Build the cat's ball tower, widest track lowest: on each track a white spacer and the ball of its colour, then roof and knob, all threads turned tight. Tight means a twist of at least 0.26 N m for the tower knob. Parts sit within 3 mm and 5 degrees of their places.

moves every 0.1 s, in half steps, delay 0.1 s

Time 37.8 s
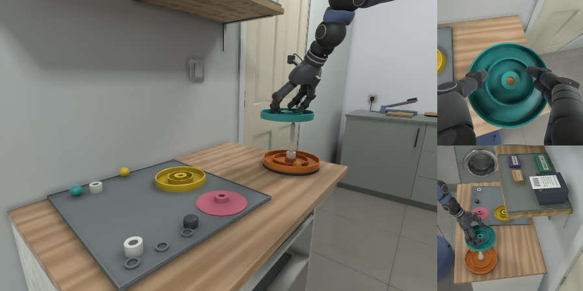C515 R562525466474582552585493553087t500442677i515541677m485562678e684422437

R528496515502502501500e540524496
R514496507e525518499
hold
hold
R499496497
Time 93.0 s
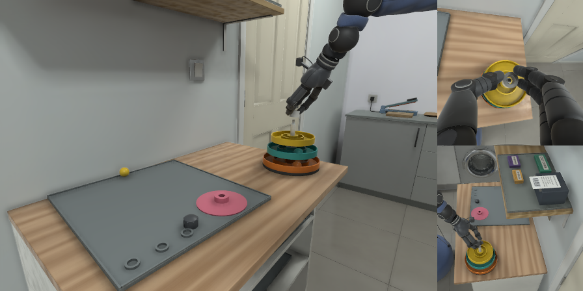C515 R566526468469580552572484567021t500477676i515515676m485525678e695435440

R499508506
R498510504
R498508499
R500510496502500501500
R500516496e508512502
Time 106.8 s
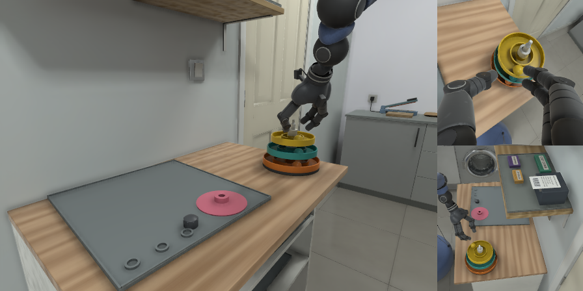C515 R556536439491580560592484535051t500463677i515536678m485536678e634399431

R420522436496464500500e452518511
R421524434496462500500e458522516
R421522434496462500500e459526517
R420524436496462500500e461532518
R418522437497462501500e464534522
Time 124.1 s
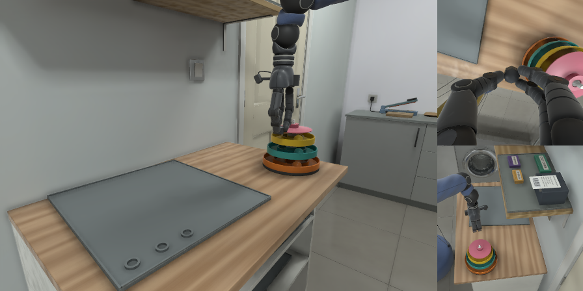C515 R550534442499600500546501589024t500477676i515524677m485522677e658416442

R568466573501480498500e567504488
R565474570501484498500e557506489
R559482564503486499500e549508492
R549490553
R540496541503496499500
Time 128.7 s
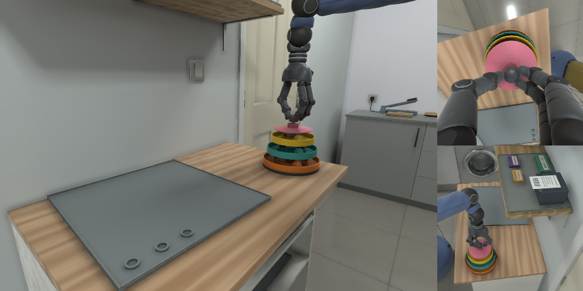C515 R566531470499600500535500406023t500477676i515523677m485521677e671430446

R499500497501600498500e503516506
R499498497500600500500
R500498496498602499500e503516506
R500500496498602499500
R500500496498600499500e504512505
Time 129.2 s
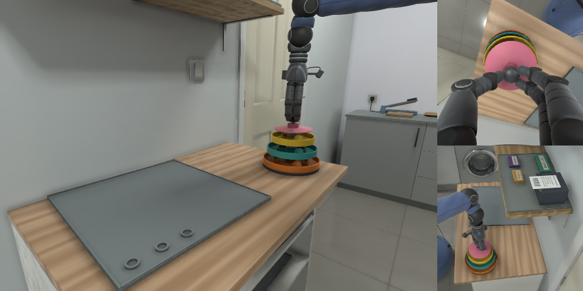C515 R567532470500600500440500420023t500477676i515523677m485521677e672433448

R500500496500596500500e501488494
R498498495500594500500e499486493
R498498495498596499500
R500500496498598499500e503514506
R498500495498600499500
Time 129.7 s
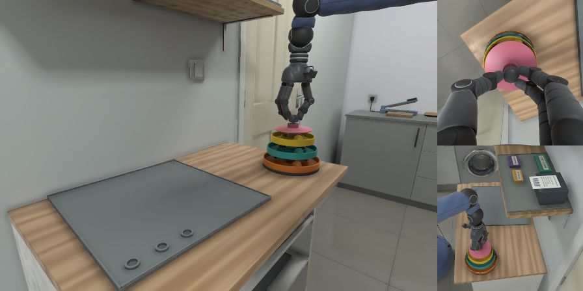C515 R567532470500600500400500494023t500476676i515523677m485521677e672432447

R498500495500602500500e502514505
R498500495500600500500e504510502
R498498495500596500500e499488493
R498500495498594499500e500490496
R497500494500596500500
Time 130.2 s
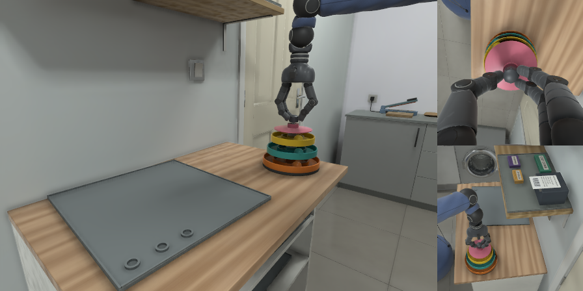C515 R567532469500600500426500568023t500476676i515522677m485521677e672431447

R496500495500596500500e503514506
R497500496500568500500
R497498496500530500500
hold
hold
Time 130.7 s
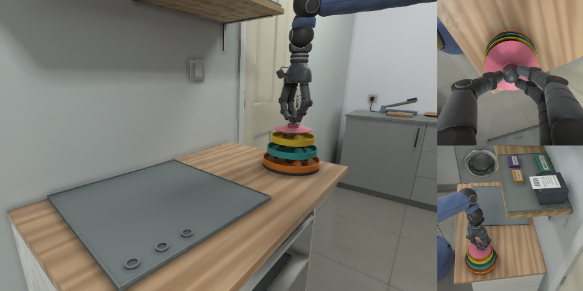C515 R567532469500600500466500594023t500476676i515522677m485521677e672432447

R496496495t500517493i500488496m500489496e496496498
Rt500507498i500495499m500495499e494486495
Rt500499500i500501500m500501500e492482494
R496496495500498500500t500498500i500502500m500501500e493480492
R496498495t500497500i500503500m500502500
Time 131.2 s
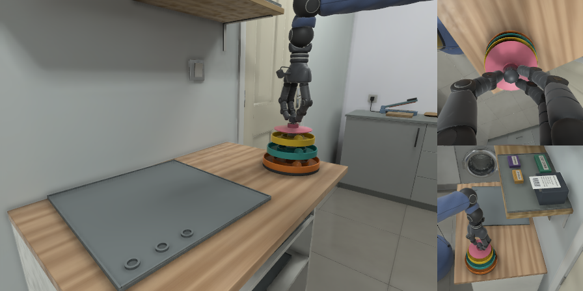C515 R567532469500600500466500594027t500474676i515524677m485523678e671429446

R496498495500492500500t500497500i500504500m500503500
R499500497500460500500t500494500i500505500m500508500
R501498498500422500500m500508500e499494497
R501498498500402500500t500497500i500503500
R499496497501400503500m500502500e501488494
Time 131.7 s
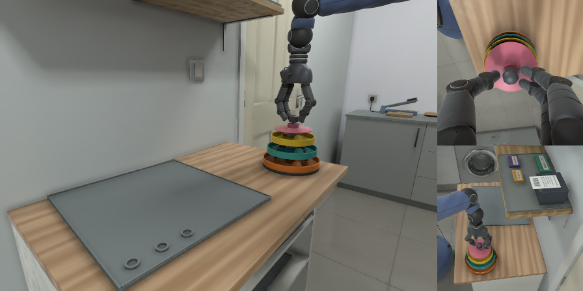C515 R567532469501600500428501569040t500468676i515530677m485531678e670426445

R499496497501400503500
R501496498500400500500e498488495
R501496498500400500500
R498496499502400501500e497488494
R498498499502400501500
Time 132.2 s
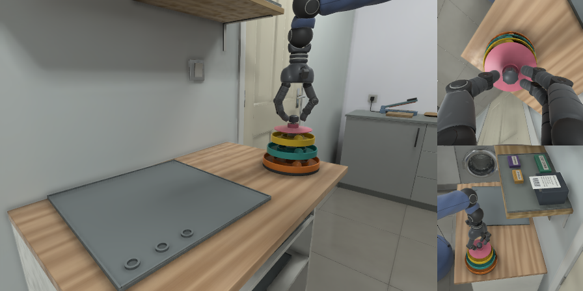C515 R567532469500600500401500486041t500468676i515531677m485532678e670423443

R499496497502404501500
R499496497500406500500
R499498497500406500500i500501500
R498498499500404500500
R498496499501402503500e497492496
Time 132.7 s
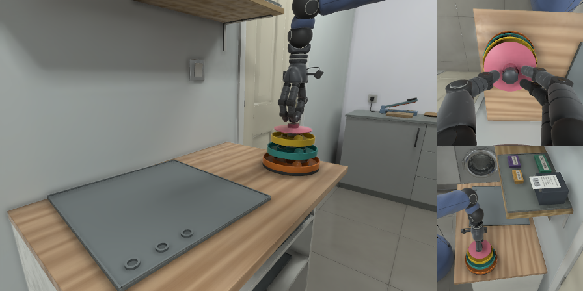C515 R567532470500600500455500411041t500468676i515531677m485532678e669421442

R499496497501400503500
R500496496502400501500e495486493
R497498496500400500500
R497496496500400500500e490484493
R497496496502402501500
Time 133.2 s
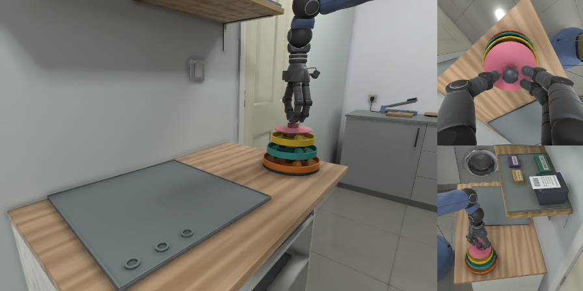C515 R566532470500600499534499406041t500468676i515531677m485532678e667416440

R499496497502402501500e494482490
R499498497502400501500
R497496496499400502500e493484492
R498496495499400502500
R498496495502400501500e492484489
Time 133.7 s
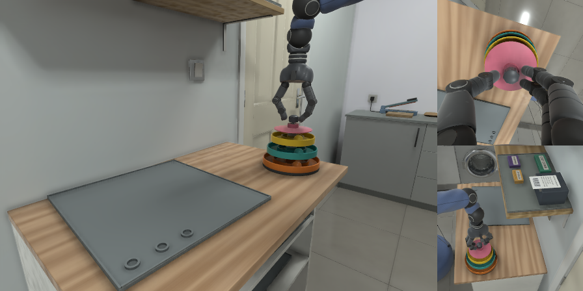C515 R566532470500600499595500468041t500468676i515531677m485532678e665411437

R500498496502400501500
R500496496502400501500e490482488
R502496496500400500500
R500496496499400502500
R500498496499400502500
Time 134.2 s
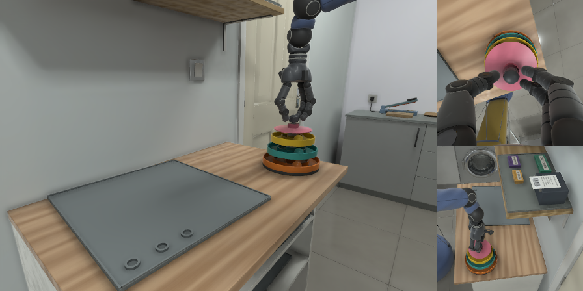C515 R566532469500600500583500555041t500468676i515531677m485532678e663406433

R500498496502400501500e496496498
R500496496502402501500e499502502
R500496496500402500500e502506505
R501496498500426500500
R501498498500464500500
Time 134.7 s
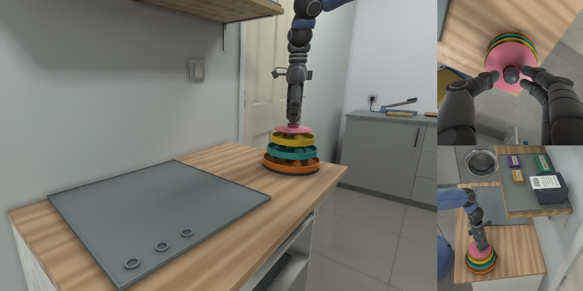C515 R566532469500600500512500599041t500468676i515531677m485532678e663405433

hold
hold
hold
R499496497t500509500i500492500m500492500e506514510
R499494497t500512500i500489500m500489500e511522514
Rt500512500i500489500m500489500e512524515
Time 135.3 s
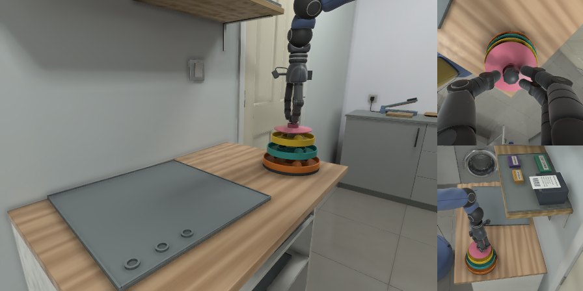C515 R566532469500600500511500599026t500475677i515524678m485524678e664406434

Rt500500499i500501500m500501500e511524514
R499498497t500505497i500499499m500499499e510524516
R499500497500506500500t500514494i500493497m500493497e509526518
R499500497500540500500t500521492i500486495m500486495e507524517
R498498499500576500500
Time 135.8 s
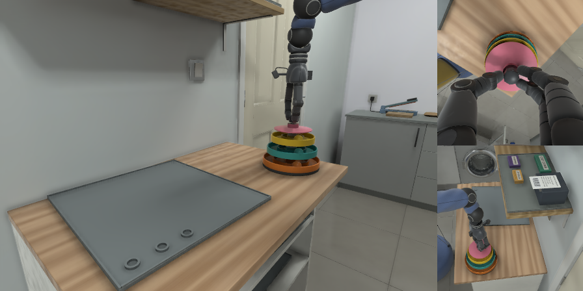C515 R566532469500600500529500596023t500477676i515522677m485523677e666411437

R498498499501596498500t500520492i500487496m500486495
R499498497501602498500e504524513
R501498498500602500500
R501498498500600500500e507522513
R501498498498600499500
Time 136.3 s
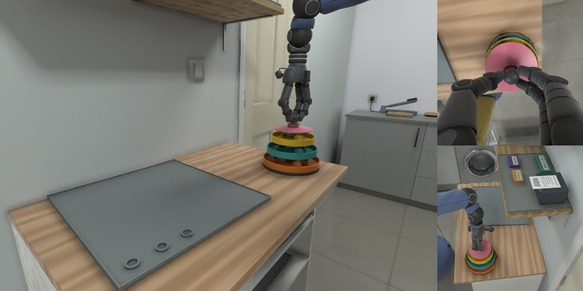C515 R566532469500600500593500537023t500477676i515522677m485523677e668417440

R499498497499600497500e501520512
R502498496498600499500
R500498496501600498500e503520511
R500498496501600498500
R500498496498600499500e503518511
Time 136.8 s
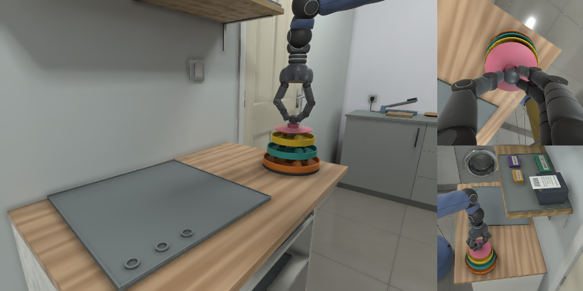C515 R566532470500600500591500458023t500477676i515522677m485522677e669421442

R500498496498600499500
R501498494500600500500
R499498493501600498500e504520509
R499498493498600499500
R499498493498600499500e501516507
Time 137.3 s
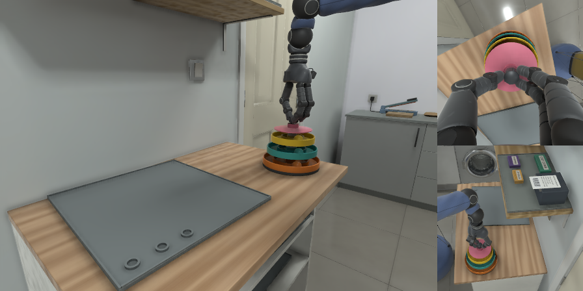C515 R567532470500600500514500401023t500477676i515522677m485522677e670426444

R498498495498600499500
R498498495500600500500e503516508
R498498495500600500500
R498498495500600500500
R496498495498600499500e498516508
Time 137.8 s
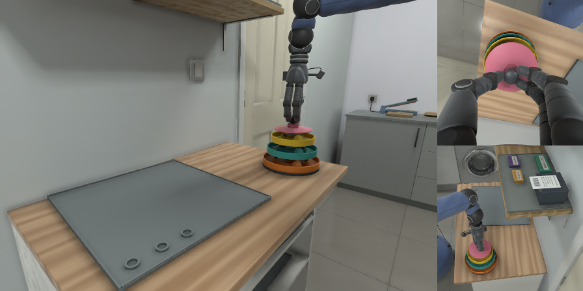C515 R567532470500600500430500428023t500477676i515522677m485522677e672430446

R496498495498600499500
R496498495500600500500e501516507
R496498495500600500500
R496498495500600500500e499514506
R495498497498600499500
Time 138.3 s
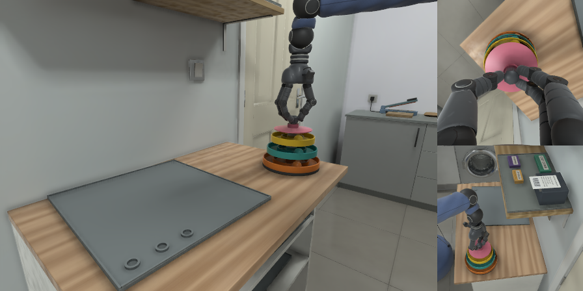C515 R567533469500600500401500510023t500477676i515522677m485522677e672432447

R495498497500598500500e502512505
R496498498500596500500e502504501
R496498498500594500500e497484494
R496498498500594500500
R496498498501598498500e499504502
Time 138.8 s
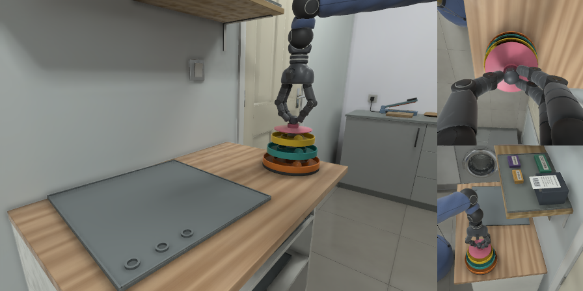C515 R567533469500600500436500577023t500477676i515522677m485522677e672431447

R497498501500576500500
R498498499500536500500
hold
hold
R498494499t500514495i500491497m500491498e499492497
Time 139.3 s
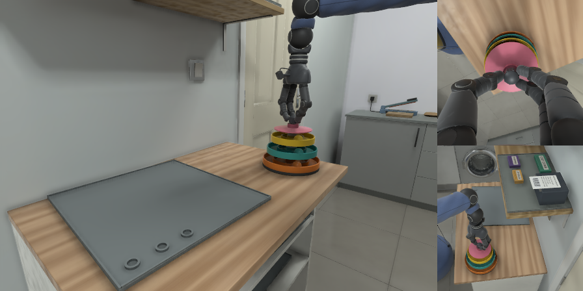C515 R566533469500600500466500594023t500477676i515522677m485522677e672433448

Rt500504498i500497499m500497499e497482492
Rt500499500i500501500m500501500e497480492
Rt500498500i500502500m500502500
R499498497t500498500i500504500m500504500e499492497
R501500498500494500500t500496500i500505500m500505500
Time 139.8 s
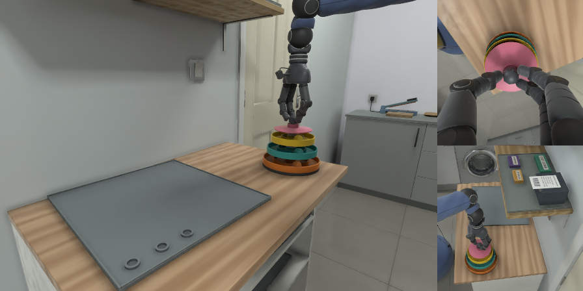C515 R566533469500600500466500594028t500473676i515524677m485524677e671428446

R499498497502460501500t500494500i500506501m500505501
R499496497502422501500m500504501e500494496
R501496498502404501500m500503500
R501496498500400500500i500502500m500502500e497488494
R501498498500400500500
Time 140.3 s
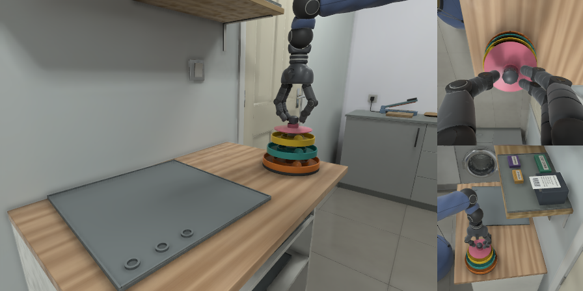C515 R567533469500600500412500547040t500467676i515530678m485530678e671426444

R499496497500400500500e496488495
R499496497502402501500
R499496497502404501500e497486494
R499498497500406500500
R498496499500406500500e499502502
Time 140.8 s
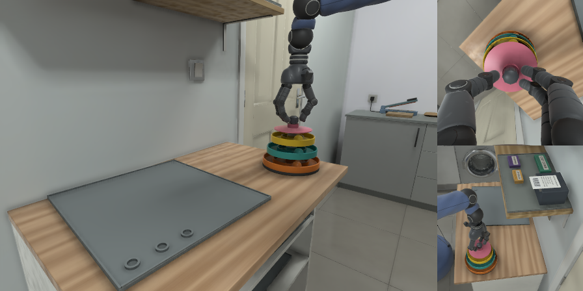C515 R567533469500600500404500470041t500467676i515531678m485530678e669422442

R498498499500404500500
R500498500501402503500e499496497
R499496497501400503500
R499494497502400501500
R497496496502400501500e492486494
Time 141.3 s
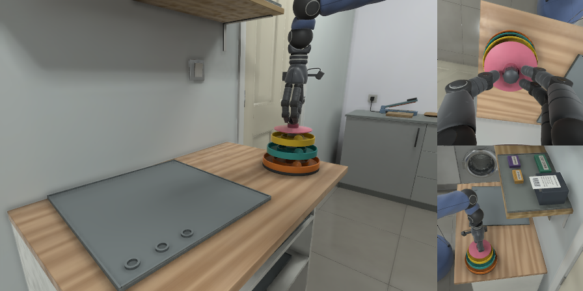C515 R567533470500600500471500404041t500467676i515531678m485530678e669420442

R497498496500400500500
R497496496500400500500
R499496497502400501500e493486492
R499496497502400501500
R500496496502400501500e493484492
